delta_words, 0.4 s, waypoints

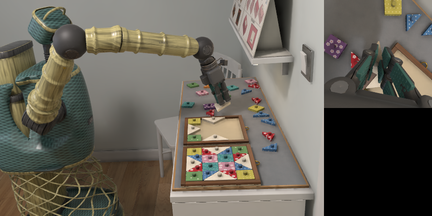R 197 540 1401, 32 94 12, 34 0 -94, 12. Base. Camera 629, -3 37 93, 100 9 0

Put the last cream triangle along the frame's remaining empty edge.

R right 22 near 86 ccw 21 close 12 B500500500
